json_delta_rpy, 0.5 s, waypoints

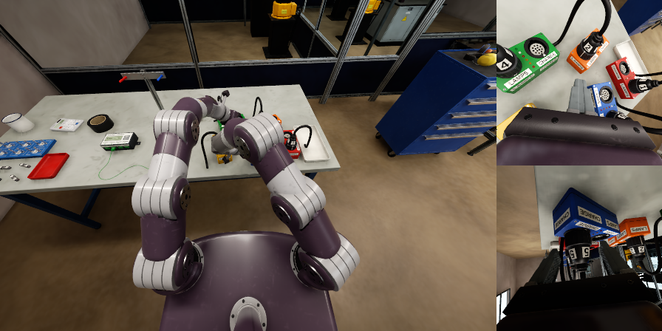R 523 -54 107, 42 -65 -63, 84 55 -1, 76. L 676 19 144, 43 -55 -71, -56 -79 27, 0. Camera 16 -1 695, 58 -1 -82, -2 -100 0

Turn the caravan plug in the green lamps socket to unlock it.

{"right": {"position": {"x": 0.1, "y": 29.2, "z": 19.3}, "rotation": {"roll": -2.8, "pitch": -0.1, "yaw": 8.1}}, "left": {"position": {"x": 13.3, "y": 28.8, "z": 26.6}, "rotation": {"roll": -16.0, "pitch": 14.2, "yaw": 23.6}}}
